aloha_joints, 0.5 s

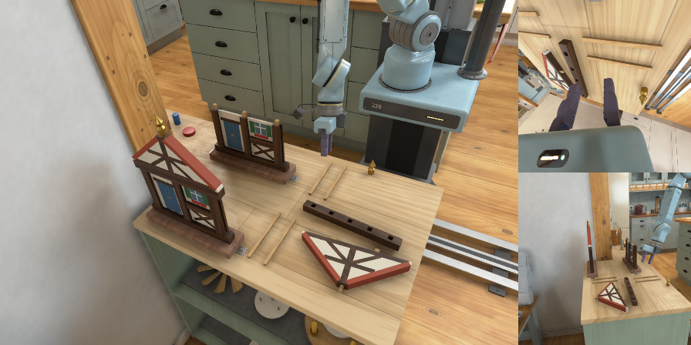R joints 34 37 22 128 -42 -3 -74, 511 -79 104, 38 15 -91, -90 -15 -40, 36. Torso joints 475. Base. Camera 1226 211 716, -60 -44 -67, -52 85 -9
[0.588, 0.641, 0.390, 2.242, -0.730, -0.055, -1.297, 0.50, 0.475, 0.000, 0.000, 0.000]

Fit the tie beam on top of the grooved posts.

[0.097, 0.693, 0.113, 1.998, -0.692, 0.420, -1.293, 0.50, 0.474, 0.000, 0.000, 0.000]
